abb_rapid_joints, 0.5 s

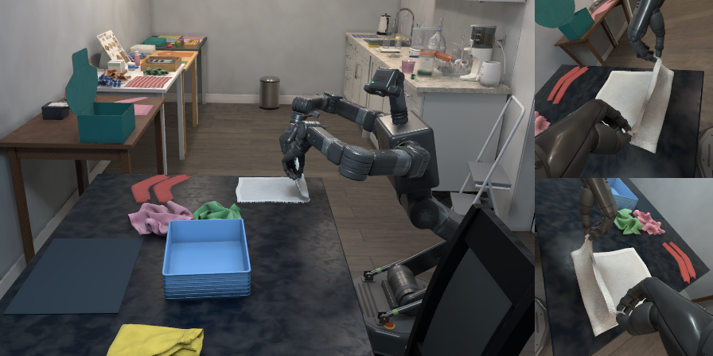R joints 115 53 -87 113 97 -70 26, 480 -144 876, -22 0 -97, 76 62 -18, 0, tips 15 40 124, 21 56 126, 4 55 125, -12 50 122, -27 52 109. L joints 119 42 -92 111 96 -66 33, 480 75 876, -22 0 -97, -74 65 17, 0, tips 15 -44 124, 22 -58 126, 4 -52 124, -12 -49 122, -27 -51 110. Torso joints 132. Base. Camera 651 2011 1632, -2 -93 -37, -100 2 2
T_ROB_R: MoveAbsJ [115.5,52.8,-87.4,113.1,96.7,-70.5,25.8], vmax, fine, tool0;
T_ROB_R: g_MoveTo 0.1;
T_ROB_R: Set_thumb [14.5,40.4,123.9];
T_ROB_R: Set_index [21.2,56.0,125.5];
T_ROB_R: Set_middle [4.4,55.0,125.0];
T_ROB_R: Set_ring [-12.4,49.9,121.6];
T_ROB_R: Set_little [-27.4,52.2,109.3];
T_ROB_L: MoveAbsJ [118.8,42.3,-91.7,111.2,95.7,-66.4,32.8], vmax, fine, tool0;
T_ROB_L: g_MoveTo 0.0;
T_ROB_L: Set_thumb [14.9,-44.3,123.7];
T_ROB_L: Set_index [21.7,-57.9,126.3];
T_ROB_L: Set_middle [4.1,-51.8,123.9];
T_ROB_L: Set_ring [-12.5,-48.5,121.8];
T_ROB_L: Set_little [-27.3,-50.7,109.6];
Set_torso [132.2];
Set_base [0.0,0.0,0.0];

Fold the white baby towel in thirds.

T_ROB_R: MoveAbsJ [111.5,44.8,-91.6,96.2,100.6,-72.1,21.6], vmax, fine, tool0;
T_ROB_R: g_MoveTo 0.0;
T_ROB_R: Set_thumb [15.5,48.3,120.9];
T_ROB_R: Set_index [20.2,50.0,123.5];
T_ROB_R: Set_middle [4.5,52.8,124.1];
T_ROB_R: Set_ring [-12.4,49.8,121.6];
T_ROB_R: Set_little [-27.3,52.1,109.4];
T_ROB_L: MoveAbsJ [113.7,35.0,-94.9,94.2,100.9,-68.3,28.3], vmax, fine, tool0;
T_ROB_L: Set_thumb [16.2,-51.2,121.3];
T_ROB_L: Set_index [20.7,-49.0,123.2];
T_ROB_L: Set_middle [4.2,-52.3,124.3];
